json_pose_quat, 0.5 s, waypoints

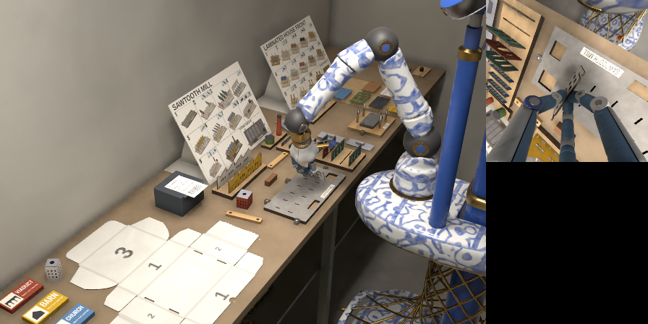R 381 115 57, 1 -42 -91, 0 91 -42, 0, tips 0 -9 147, 6 5 146, -6 5 146. Base. Camera -367 1712 1180, 45 -72 -53, -85 -53 -1
{"arm": {"position": [0.381, 0.115, 0.057], "rotation": [0.005, 0.001, 0.977, -0.214], "gripper": 0.000, "thumb": [0.000, -0.009, 0.147], "index": [0.006, 0.005, 0.146], "middle": [-0.006, 0.005, 0.146]}, "base": [0.000, 0.000, 0.000]}

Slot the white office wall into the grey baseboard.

{"arm": {"position": [0.381, 0.115, 0.047], "rotation": [0.000, 0.000, 0.973, -0.232], "gripper": 0.002, "thumb": [0.000, 0.007, 0.139], "index": [-0.009, -0.006, 0.136], "middle": [0.008, -0.006, 0.136]}}
